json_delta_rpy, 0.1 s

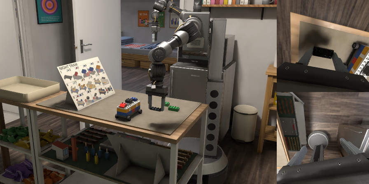R 403 -216 351, 0 0 -100, 0 -100 0, 110. L 213 803 108, 1 0 -100, 96 -27 1, 63. Base. Camera -15 2231 637, 21 -93 -29, -97 -22 0

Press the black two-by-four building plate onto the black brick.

{"left": {"position": {"x": 21.2, "y": -10.2, "z": 9.1}, "grip": 0.48}}
